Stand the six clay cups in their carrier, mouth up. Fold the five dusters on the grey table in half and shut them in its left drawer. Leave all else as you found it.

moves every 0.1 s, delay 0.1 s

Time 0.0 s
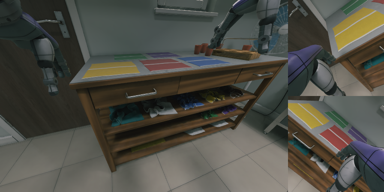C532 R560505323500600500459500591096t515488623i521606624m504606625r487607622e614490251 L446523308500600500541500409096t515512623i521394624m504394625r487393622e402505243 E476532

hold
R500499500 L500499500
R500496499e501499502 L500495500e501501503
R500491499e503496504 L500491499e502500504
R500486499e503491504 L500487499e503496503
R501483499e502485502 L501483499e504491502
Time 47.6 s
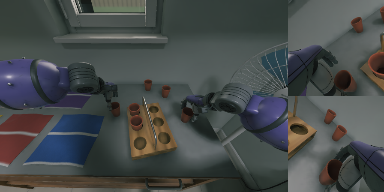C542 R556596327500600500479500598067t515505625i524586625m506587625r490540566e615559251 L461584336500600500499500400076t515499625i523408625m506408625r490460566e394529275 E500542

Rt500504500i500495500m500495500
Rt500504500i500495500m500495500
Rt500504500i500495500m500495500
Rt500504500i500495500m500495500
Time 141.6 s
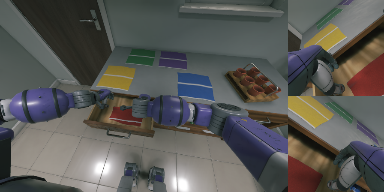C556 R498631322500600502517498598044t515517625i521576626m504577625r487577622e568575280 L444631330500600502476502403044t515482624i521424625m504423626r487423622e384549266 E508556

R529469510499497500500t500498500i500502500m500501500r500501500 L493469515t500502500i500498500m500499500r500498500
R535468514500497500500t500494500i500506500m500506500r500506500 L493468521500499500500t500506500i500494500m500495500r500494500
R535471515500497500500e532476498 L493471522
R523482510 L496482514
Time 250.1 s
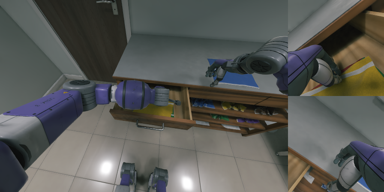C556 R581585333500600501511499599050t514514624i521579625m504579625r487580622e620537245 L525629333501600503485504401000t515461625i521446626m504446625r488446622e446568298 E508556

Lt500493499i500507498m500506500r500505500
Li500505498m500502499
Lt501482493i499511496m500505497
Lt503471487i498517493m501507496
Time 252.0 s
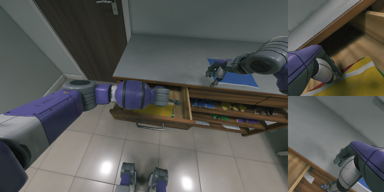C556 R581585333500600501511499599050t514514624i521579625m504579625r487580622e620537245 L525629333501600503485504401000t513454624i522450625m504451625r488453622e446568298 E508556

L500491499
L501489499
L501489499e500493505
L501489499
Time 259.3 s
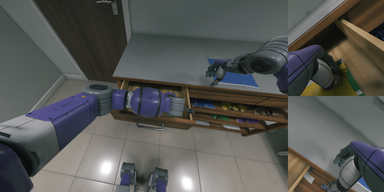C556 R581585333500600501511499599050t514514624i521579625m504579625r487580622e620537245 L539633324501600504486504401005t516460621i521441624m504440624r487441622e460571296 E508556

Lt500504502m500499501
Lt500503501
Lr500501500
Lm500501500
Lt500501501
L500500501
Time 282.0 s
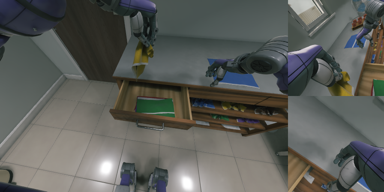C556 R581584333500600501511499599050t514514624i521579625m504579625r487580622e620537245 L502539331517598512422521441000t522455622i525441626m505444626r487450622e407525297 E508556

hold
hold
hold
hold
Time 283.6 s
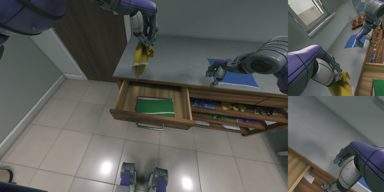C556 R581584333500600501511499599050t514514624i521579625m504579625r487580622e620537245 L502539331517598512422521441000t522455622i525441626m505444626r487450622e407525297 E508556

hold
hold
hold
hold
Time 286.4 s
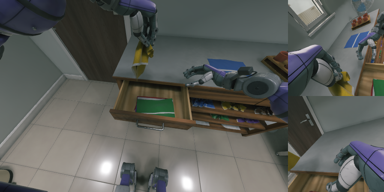C556 R549580330419557511514500599055t515512624i521582625m504582625r487582622e622542236 L502540331517598512422521441000t522455622i525441626m505444626r487450622e407525297 E508556

R476502501502501512500
R475504500501501512500
R475504500502500512500
R476504500502500511500
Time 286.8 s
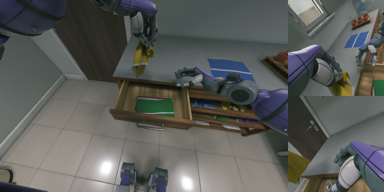C556 R539581330410542513515500599055t515512624i521582625m504582625r487582622e620546239 L502540331516598512422521441000t522455622i525441626m505444626r487450622e407525297 E508556

R484503500501500507500
hold
hold
hold
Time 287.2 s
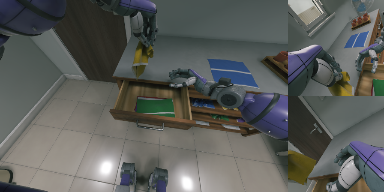C556 R533582330407534514514500599055t515512624i521582625m504582625r487582622e617552241 L502540331517598512422521441000t522455622i525441626m505444626r487450622e407525297 E508556

hold
R502499505500499499500e498504502 L500500500500506500500
R502497507500497499500e496510501 L500500500500511500500
R501495507500496499500 L499500501500513500500
R501494507500495500500 L499500501500513500500
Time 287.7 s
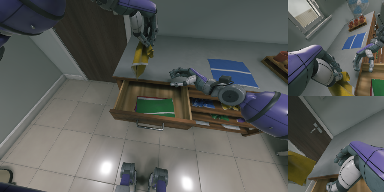C556 R534581332407535512513500599055t515512624i521582625m504582625r487582622e617553241 L502540331517598511417521447000t522455622i525441626m505445626r487450622e406526297 E508556

R502494508500495500500 L499500501500513500500
R501495507500496499500t500501500i500499500r500499500 L500500501500513500500
R502495507500496499500m500499500 L500500500500513499500
R501495508500496499500 L500501500500514500500
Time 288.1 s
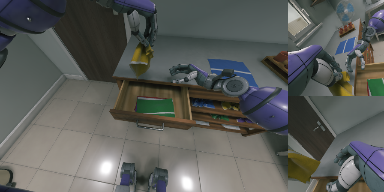C556 R534579334407536506506500600055t515512624i521582625m504582625r487582622e615557243 L502540331519598508409521464000t522455622i525441626m505445626r487450622e407527297 E508556

R502496508500496499500 L500500500500514500500
R502495508500496499500 L501500501500513500500
R502495507500496500500 L500500501500513500500
R501495507500496500500 L500500500500513500500
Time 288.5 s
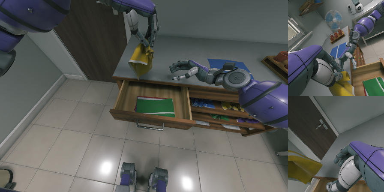C556 R535577337407537500500500600053t515513624i521581625m504581625r487581622e613559246 L502540331521598504404521483000t522455622i525441626m505445626r487450622e409529298 E508556

R501495507500496499500 L500500500500513500500
R502494508500495499500r500499500 L500500501500513500500
R502495508500495499500t500505500i500497500m500498500 L500500501500513500500
R502495508500496499500t500501500i500499500m500499500 L500500500500513500500
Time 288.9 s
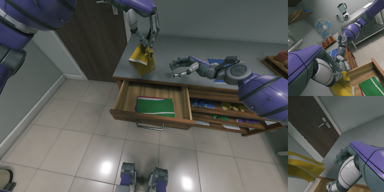C556 R535575340408538494493500600053t515513624i521581625m504581625r487581622e611559250 L502540331521598500402521501000t522455622i525441626m505445626r487450622e412531301 E508556

R501495507500496499500 L500500500500513501500
R501495507500496500500 L500500500500513501500
R501495507500496500500 L501500500500513500500e513497507
R502496507500496499500 L500500501499512500500
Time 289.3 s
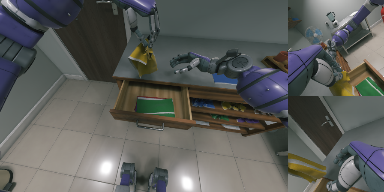C556 R536573343408538488487500599051t515514624i521580625m504580625r487581622e608560254 L502540331520598496404521520000t522455622i525441627m505445626r487450622e417531303 E508556

L500500501500508500500
R500499502
R500500500
hold
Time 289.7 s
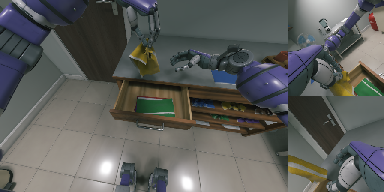C556 R536571345409539485483500599051t515514624i521580625m504580625r487581622e607559257 L502539331520598494407521531000t522455622i525441627m505445626r487450622e421531305 E508556

hold
hold
hold
hold
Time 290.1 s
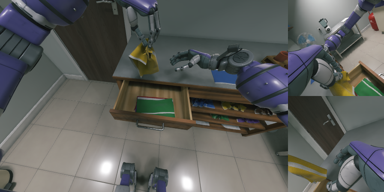C556 R537571345409539485484500599051t515514624i521580625m504580625r487581622e607559257 L502540331520598494407521531000t522455622i525441627m505445626r487450622e420531305 E508556

hold
hold
hold
hold
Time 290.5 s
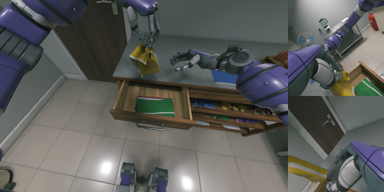C556 R537571345409539485484500599051t515514624i521580625m504580625r487581622e607559257 L502540331520598494407521531000t522455622i525441627m505445626r487450622e420531305 E508556

hold
hold
hold
R495498500500502500500t500498500i500501500m500501500r500501500
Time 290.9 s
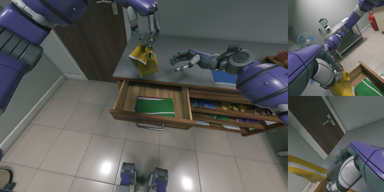C556 R537571345409539485484500599051t515514624i521580625m504580625r487581622e607559257 L502540331520598494407521531000t522455622i525441627m505445626r487450622e420531305 E508556

R489495499500504500500t500497500i500503500m500503500r500503500
R487495498500506500500t500496500i500504500m500504500r500504500
R487496498500506500500t500498500i500502500m500502500r500502500
R487497499500506500500t500496500i500504500m500504500r500503500
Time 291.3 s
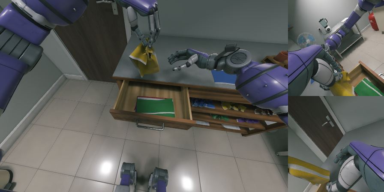C556 R533570345409539490489500599056t515512624i521582625m504583625r487583622e608558256 L502540331520598494407521531000t522455622i525441627m505445626r487450622e421531305 E508556

R487498499500506500500t500497500i500502500m500502500e504491500
R487499499500506500500t500495500i500505500m500505500r500505500e504489502
R487499499501506500500m500503500
R486501499
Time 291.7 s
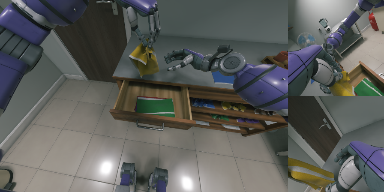C556 R528569345408539497497500600063t515508624i521586625m504586625r487587622e609555256 L502540331520598494407521531000t522455622i525441627m505445626r487450622e420531305 E508556

R486501499
R486503500
R487504500
R486506500
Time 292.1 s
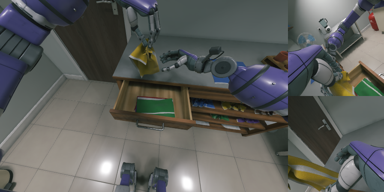C556 R522570344408539501501500600068t515506624i521588625m504588625r487589622e609554258 L502540331520598494407521531000t522455622i525441627m505445626r487450622e420531305 E508556

R486507501
R486508501
R488509500
R492506500
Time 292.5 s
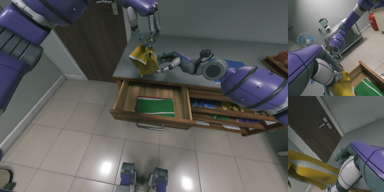C556 R516572345408539501501500600068t515506624i521588625m504588625r487589622e606556261 L502540331520598494407521531000t522455622i525441627m505445626r487450622e420531305 E508556

R497502500
hold
hold
Rt500505500i500494500m500495500r500496500
hold
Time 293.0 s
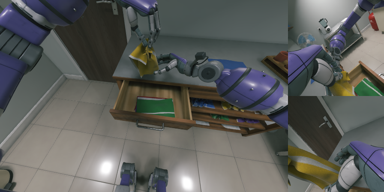C556 R514574344408539501501500600068t515506624i521588625m504588625r487589622e605556262 L502540331520598494407521531000t522455622i525441627m505445626r487450622e420531305 E508556

Rt500505500i500495500m500495500r500496500
Rt500504500i500495500m500495500r500495500
Rt500504500i500495500m500495500
Rt500504500i500495500m500495500r500495500
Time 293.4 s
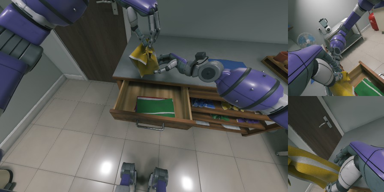C556 R514574344408539501501500600054t515512624i521581625m504581625r487583622e605556261 L502540331520598494407521531000t522455622i525441627m505445626r487450622e420531305 E508556

Rt500504500i500495500m500495500r500495500
Rt500504500i500495500m500495500r500495500
Rt500504500i500495500m500495500r500494500
Rt500504500i500495500m500495500r500494500
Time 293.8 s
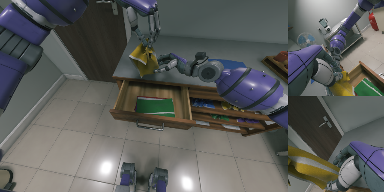C556 R514574344408539501501500600043t515517624i521574625m504574625r487577622e605556261 L502540331520598494407521531000t522455622i525441627m505445626r487450622e420531305 E508556

Rt500504500i500495500m500495500r500494499
Rt500504500i500495500m500495500r500494499
Rt500505500i500495500m500495500r500494500
Rt500505500i500495500m500495500
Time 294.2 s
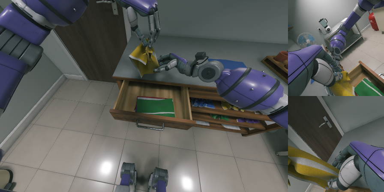C556 R514574344408539501501500600032t515521625i521568625m504568625r487569621e605556261 L502540331520598494407521531000t522455622i525441627m505445626r487450622e420531305 E508556

Rt500505500i500495500m500495500r500495500
Rt500505500i500495500m500495500r500495500
Rt500505500i500495500m500495500r500495500
Rt500505500i500495500m500495500r500495500
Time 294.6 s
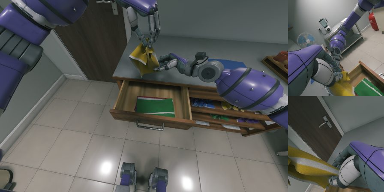C556 R514574344408539501501500600019t515527625i521561625m504562625r487563622e605556261 L502540331520598494407521531000t522455622i525441627m505445626r487450622e420531305 E508556

Rt500505500i500495500m500495500r500495500
Rt500505500i500495500m500495500r500495500
Rt500506500i500495500m500494500r500495500
Rt500506500i500494500m500494500r500494500
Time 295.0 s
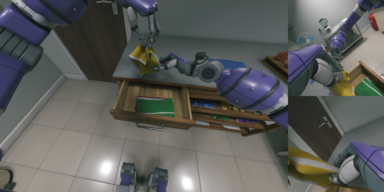C556 R514574344408539501501500600007t515534625i521555626m504555626r487556622e605556261 L502540331520598494407521531000t522455622i525441627m505445626r487450622e420531305 E508556

Rt500506500i500494500m500494500r500494500
Rt500506500i500493499m500494500r500494500
Rt500507499r500495500
Rt500507499i499497499m500498499
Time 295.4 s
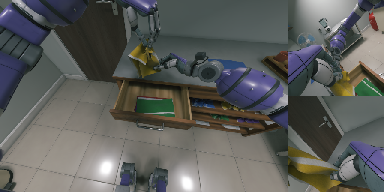C556 R514574344408539501501500600000t515537626i522551626m504549627r487549622e605556261 L502540331520598494407521531000t522455622i525441627m505445626r487450622e420531305 E508556

Rt501517494i498491497m501495497
Rt503528488i498483493m501491495
Rt505536481i497478489m501488493
Rt505536482
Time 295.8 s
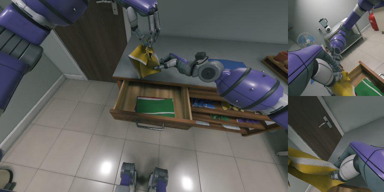C556 R514574344408539501501500600000t514538625i519550625m504549626r487547622e605556261 L502540331520598494407521531000t522455622i525441627m505445626r487450622e420531305 E508556

hold
Ri497479490
hold
hold
hold
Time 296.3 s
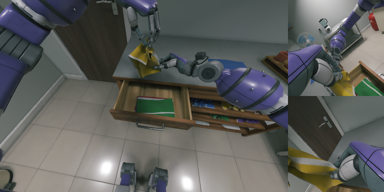C556 R514574344408539501501500600000t515539625i522550625m506549626r487547622e605556261 L502540331520598494407521531000t522455622i525441627m505445626r487450622e420531305 E508556

hold
hold
hold
R508497499500501496500 L498502501
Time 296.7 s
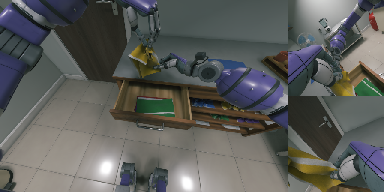C556 R514574344408539501501500600000t515539625i522550625m506549626r487547622e605556261 L502540331520598494407521531000t522455622i525441627m505445626r487450622e420531305 E508556

R515494497500501493500 L496504502499499499500
R518491496501501491500 L496505502499498499500
R517491496501501491500 L496506502500498499500
R517491497501502491500 L496506503500498499500
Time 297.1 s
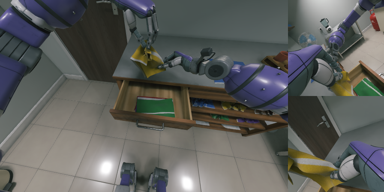C556 R520572343412548502502499600000t515539625i522550625m506549626r487547622e608553260 L501541332521598493407522529000t522455622i525441627m505445626r487450622e419532304 E508556

R516491497501501491500 L496506503500498499500
R515491497501501491500 L497506502500498499500
R514491497500501492500e507484497 L497506502500498499500
R512491496500501492500e506486497 L497506502499498499500
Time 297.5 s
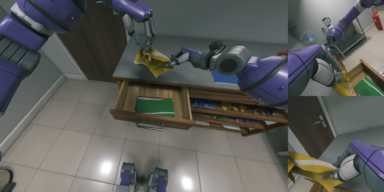C556 R527568342419559505504497600000t515539625i522550625m506549626r487547622e612548257 L500544333523597494406523526000t522455622i525441627m505445626r487450622e417534303 E508556

R511490497501501491500e505488497 L498506502499498498500
R509490497501501491500 L499506502500498498500
R507490497501501491500 L499507502500498499500
R505489498502501489500 L499507502500497499500
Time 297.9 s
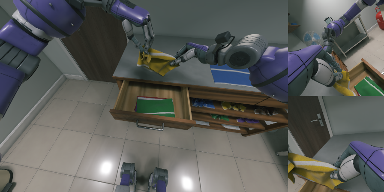C556 R531565341427568507505496600000t515539625i522550626m506549626r487547622e614543256 L499547334525597494406526523000t522455622i525441627m505445626r487450622e415536302 E508556

R505489498502501487500 L500507502500497499500
R504489498503501487500 L500507502500497499500
R503488497503500487500 L500507502499497499500
R502488497503500487500 L500507502500497498500
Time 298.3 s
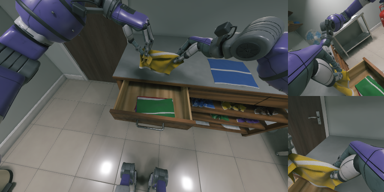C556 R534561340441580511505491599000t515539625i522550626m506549626r487547622e614539258 L499550335527596495406527519000t522455622i525441627m505445626r487450622e414538301 E508556

R502488497503500487500 L500507502500498498500
R502488498503501487500 L500508502500498499500
R502488497503501487500 L501507502500497499500
R502487497503500487500 L501508502500497499500
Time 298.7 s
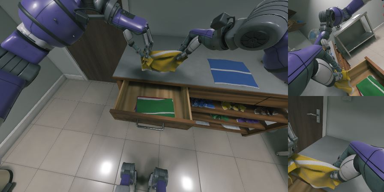C556 R535556339457589515504485599000t515539625i522550626m506549626r487547622e613535261 L499553336529596495406529516000t522455622i525441626m505445626r487449622e413540299 E508556

R502487497502500487500 L500508502500497499500
R501487497502500487500 L500508502500497499500
R501487497503501486500 L501508502500497499500
R500487497503501486500e493484511 L501509501499497499500r501507497
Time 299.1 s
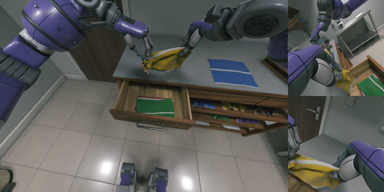C556 R537551338475595519501481598000t515539625i522550626m506549626r487547622e611530265 L500556337531595497406531512000t522456622i525441626m505445626r487448623e412542298 E508556

R499487497503500487500 L502509501499497498500e496502497
R499486497503500487500 L502509502500497498500
R499486497503501487500 L503508502r500499500
R499486497503501487500 L503510501500498499500
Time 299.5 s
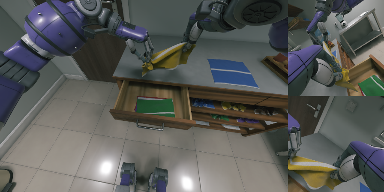C556 R537545337494597523498477597000t515539625i522550626m506549626r487547622e608524269 L501559337533594497406533508000t522456622i525441626m505444626r488454620e410544297 E508556

R499487497502500488500 L503509501500497499500r500499500
R499491498501500492500 L501506501i495522491r500501499
Lr501502499
hold
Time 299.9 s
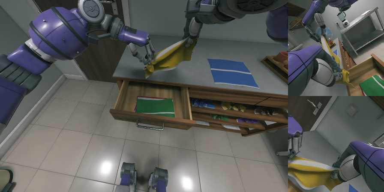C556 R537541336508596526495474597000t515539625i522550626m506549626r487547622e604519273 L502562338534594498406534506000t522456622i525442626m505444626r488453620e410546296 E508556

Lt498475487m500512494
hold
hold
hold
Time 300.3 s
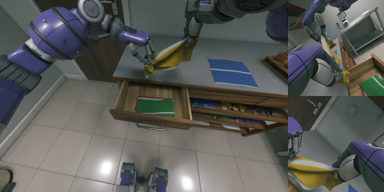C556 R537541336508596526495475597000t515539625i522550626m506549626r487547622e604519273 L502562338534594498406534506000t522456622i525442627m505444626r489455619e410546296 E508556

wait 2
Lt497476488i494520491m500511495r499498501
Lt496489495i496510495m500502497r499491502
Lt496512501i499493499m499489499r499483502
Lt497525502i503485499m500487499r499475501
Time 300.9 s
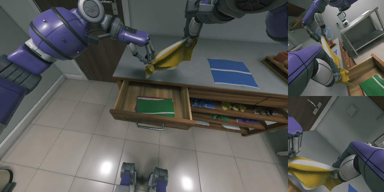C556 R537541336508596526495475597000t515539625i522550626m506549626r487547622e604519273 L502562338534594498406534506000t518456622i518442626m504443626r488452620e410546296 E508556

Lt496527502i500483500m500485500r500483500
Lt498516501i500489500r500490500
Lt500505500i500497500m500495500r500495500
hold
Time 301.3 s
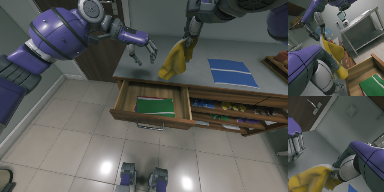C556 R537541336508596526495474597000t515539625i522550626m506549626r487547622e604519273 L502562338534594498406534506040t514481624i521426625m504426625r487429621e410546296 E508556

hold
Lt500499500m500501500
hold
hold
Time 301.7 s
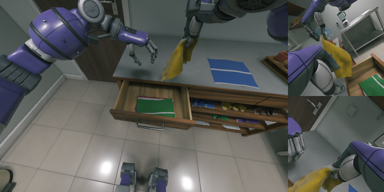C556 R537541336508596526495474597000t515539625i522550626m506549626r487547622e604519273 L502562338534594498406534506041t515481624i521426625m504425625r487425622e410546296 E508556

hold
hold
hold
hold
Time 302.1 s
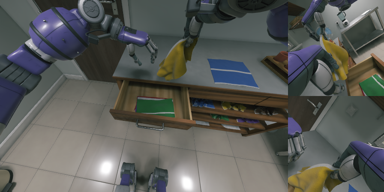C556 R537541336508596526495475597000t515539625i522550626m506549626r487547622e604519273 L502562338534594498406534506040t515481624i521426625m504426625r487425622e410546296 E508556

L493501501496495501500t500502500i500498500m500498500r500498500
L486501503492491501500t500503500i500497500m500497500r500497500
L482501504491489501500
L482501504490488502500t500503500i500498500m500497500r500498500
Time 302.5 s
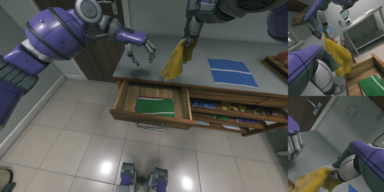C556 R537541336508596526495475597000t515539625i522550626m506549626r487547622e604519273 L499562338533594495406533498043t515482624i521424625m504424625r487424622e408545295 E508556

L484502503490488502500r500498500
L487502503491489502500t500502500i500498500m500498500r500498500
L491502502491489502500
L494502502491488502500t500502500i500498500m500499500r500498500
